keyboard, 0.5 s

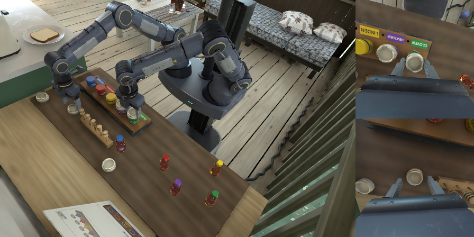R -385 743 670, 0 100 0, 90 0 -44, 68. L -102 693 612, 7 99 10, 84 0 -55, 50. Base. Camera 1577, 10 75 65, 99 -13 0

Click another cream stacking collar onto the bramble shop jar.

R> a1 f23 s1 L> d2 f20 w2 x12
